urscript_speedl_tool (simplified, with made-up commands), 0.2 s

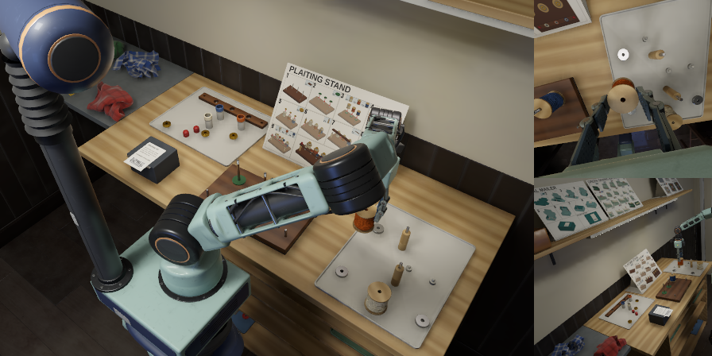R 250 945 833, 0 100 0, 84 0 -55, 55. Base. Camera 1103, -1 71 71, 100 1 0

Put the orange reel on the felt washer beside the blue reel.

speedl(in_tool([0.003, -0.251, -0.066, 0.00, 0.00, 0.00]), a=5)
rq_move(163)
set_base([0.000, 0.000, 0.00])
